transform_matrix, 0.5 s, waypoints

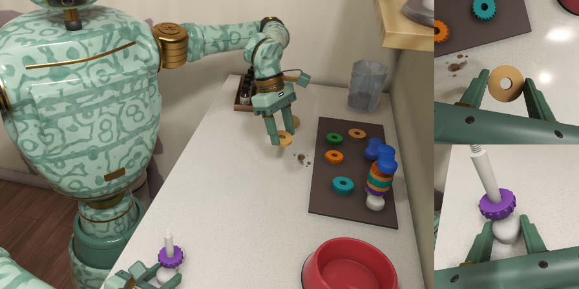R 517 -51 18, -39 82 -42, 90 43 0, 39. L 418 351 142, 37 6 -93, 17 -98 0, 52. Base. Camera 953 -243 667, -66 48 -58, 59 81 0
right matrix: -0.180 0.903 -0.390 0.517 0.379 0.430 0.820 -0.051 0.908 -0.001 -0.419 0.018; gripper: 0.039
left matrix: 0.912 0.174 0.371 0.418 0.162 -0.985 0.063 0.351 0.377 0.002 -0.926 0.142; gripper: 0.052
base: 0.000 0.000 0.000

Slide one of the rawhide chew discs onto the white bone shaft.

right matrix: -0.179 0.903 -0.391 0.517 0.378 0.430 0.820 -0.051 0.908 -0.001 -0.419 0.018; gripper: 0.000
left matrix: 0.887 -0.217 0.408 0.458 -0.190 -0.976 -0.106 0.172 0.421 0.016 -0.907 0.153; gripper: 0.047
